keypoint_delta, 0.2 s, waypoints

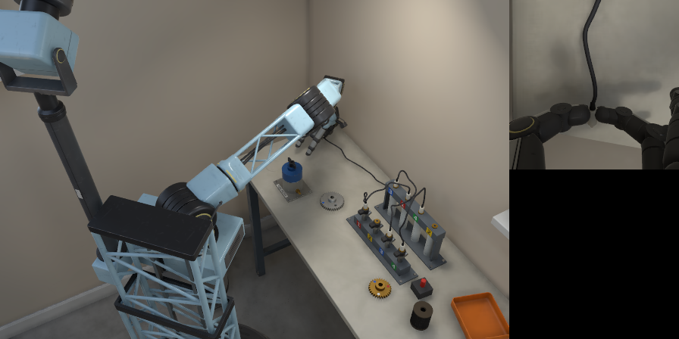R 185 1481 1698, -12 99 6, -75 -5 -66, 5, tips 0 -17 157, 30 112 167, 0 11 159, -30 114 166. Base. Camera 1523, -5 70 72, 100 7 0

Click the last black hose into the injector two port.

R500492501497500495504501502t500516490i500493505m500476483r500492505 B500500500
